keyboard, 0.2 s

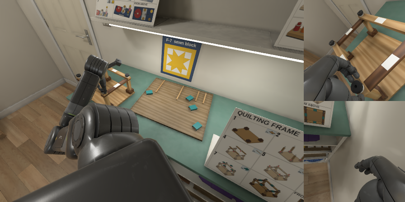R 431 414 -278, -24 97 -8, 92 26 30, 96, tips 15 -12 123, 21 106 124, 4 106 125, -13 107 122, -28 104 102. L -274 446 524, 0 100 0, 65 0 -76, 33, tips 15 -23 125, 24 -71 126, 6 -70 126, -10 -40 66, -21 -39 59. Base. Head 62 46. Camera 618, 0 72 70, 100 0 0

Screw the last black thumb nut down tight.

L> d1 s1 e1 x10 thumb 0 -7 0 index -1 6 0 middle 0 6 0
